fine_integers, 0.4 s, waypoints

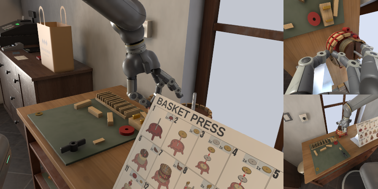R 580 227 983, 28 3 -96, 95 11 29, 1, tips 0 -13 175, 30 100 175, 0 11 178, -30 94 176. Base. Camera 345 -508 1316, 25 89 -38, 97 -26 3
58012,22698,98316,19561,21847,3214,131,0,-1329,17539,3034,9990,17469,0,1132,17773,-3034,9450,17579,0,0,0

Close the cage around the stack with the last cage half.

64805,18579,98069,17157,23878,3615,0,0,-63,16936,3034,9979,17476,0,-932,16766,-3034,9459,17571,2,1,-5
